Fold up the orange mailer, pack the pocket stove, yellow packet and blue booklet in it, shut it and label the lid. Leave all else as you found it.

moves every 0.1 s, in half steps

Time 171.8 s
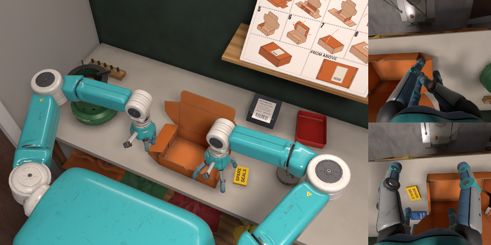C553 R528740375500600500471500596126t500427623i573500623m500573623r427500623e586674334 L467740402500600501404500471000t500481614i520500631m500474632r480500631e396686417

Rt500516506i489500504m500492504r506500503 Lr499500500
Rt500543509i471500508m500473509r525500508
Rt500567501i460500508m500454508r544500508 Lm500507499
Rt500579481i460500505m500457505r544500505
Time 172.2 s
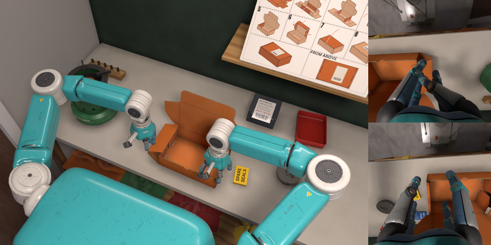C553 R528740375500600500471500596050t500480631i544500631m500543632r455500632e586674334 L467740402500600501404500471000t500480614i518500631m500473632r483500631e396686417

Rt500556479i466500500 Lr498500500
Ri479500499 Lt500497497r498500500
Ri489500498m500490498r508500499 Lr498500500
Rm500495499r507500499 Lt500497497m500506498
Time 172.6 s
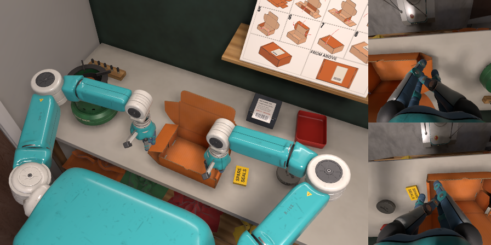C553 R528740375500600500471500596000t500519614i519500631m500525632r478500631e586674334 L467740402500600501404500471000t500481614i518500631m500474632r486500630e396686417

R496498511504500502500t500504497 L496498503500502496500t500498498
R484502546515498506500i499500499m500493499 L491502520503512479500m500507498r496500501
R471506578526498507500i499500499e481512526 L485506535507520463500t500498498m500507498r496500501
R465506593529498509500i505500501m500493499e478512529 L482508541508522456500m500505499r496500501
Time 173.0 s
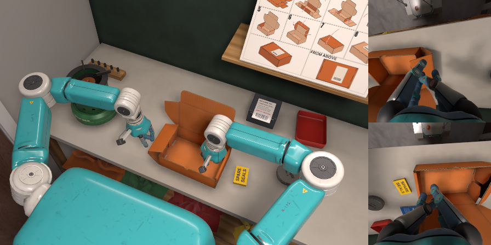C553 R524741388495599513470486594000t500519614i511500629m500525632r482500631e584676337 L465741407519598502404519481000t500481614i517500631m500477631r484500631e386689416

R466510591531496510500 L485510540508522456500r497500500
R471526582529496509500m500496499 L487516536505522457500t500497497r497500500
R475544566525498509500t500503497 L485522535503522456500m500504499
R484570537515498506500m500497499 L482536538497516455500r497500501
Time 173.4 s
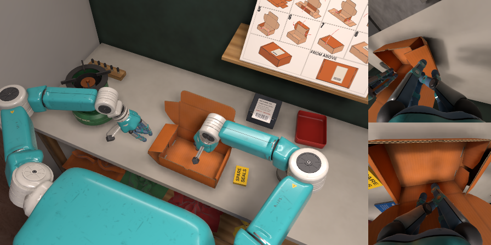C553 R519748405489594531470467589000t500519614i514500630m500525632r482500631e580682343 L463746415550587499413550497000t500480613i517500631m500477631r485500630e367696410

R493590512m500498499 L479550539491512454500t500497497
R500598500t500504496i499500499 L478558536486512454500t500498498
R499588497i504500501m500496499e490550510 L485564533489510458500t500497497r497500500
R499560497t500505496m500496499 L501574519495506472500t500498498e496570482
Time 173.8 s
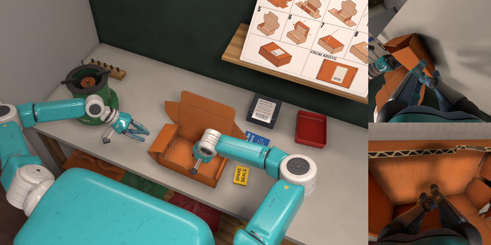C553 R518769405489594532469466589000t500520613i513500630m500525631r482500631e578695345 L460760423574566488433574496000t500480613i517500631m500477631r482500631e355710401

R499536497t500505495i506500501 L518574505497504485500t500497497r501500500e518560496
R499526497t500504496i501500500 L532556495t500498498
R499524497t500502497 L534534491
Rt500504496i502500500r499500500 L520514497r500500499
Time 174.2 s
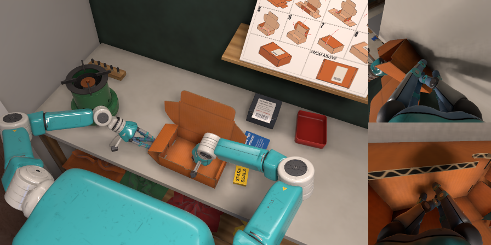C553 R518771405489593534469464588000t500521612i516500630m500525631r482500631e577697346 L466770422577563486436577497000t500481613i517500631m500477631r482500631e360720402

Rt500505495 L506504501r501500499
Rt500503498
Rt500502498i503500501 Lm500503499r498500500
hold
hold
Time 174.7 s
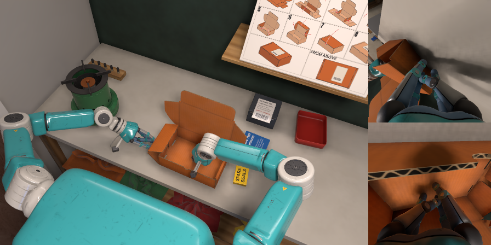C553 R518771405489593534469464588000t500521612i516500630m500525631r482500630e577697346 L466771422576563487436577497000t500481613i517500631m500477630r487500630e360721402

Rt500502498i504500501m500497499 L500498504
L501498507
Rm500497499
hold
Ri505500501 Lm500504500
Rm500497500
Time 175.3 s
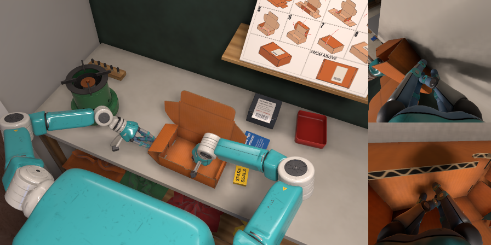C553 R518771405489593534469464588000t500521612i516500630m500524630r482500630e577697346 L466771422576563487436577497000t500480613i517500631m500477630r487500630e361721402

L508494498499504497500
Ri506500501 L520486493499510493500m500504499
L529482493501520489500
Ri507500501 L531484497504528489500
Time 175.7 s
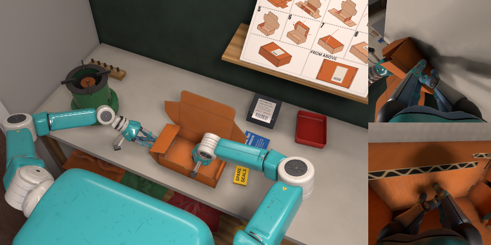C553 R518771405489593534469464588000t500521612i516500630m500525631r482500630e578697346 L470768421578560481440580502000t500481613i517500631m500477631r487500630e363723403

L531486497509532491500
L531486497512534495500
Ri505500501 L528482499512528500500
R499524497i506500501 L521474500511520504500
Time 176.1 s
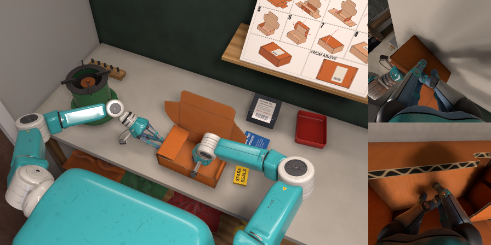C553 R518771405489593534469464588000t500521612i517500630m500525631r483500630e578697346 L476765420574558467446581522000t500481613i517500631m500478630r487500630e372726406

L514472499506512506500m500503499
L514476499503504504500
Ri507500502 L518482496t500498498
Ri508500502r498500501 L522484494
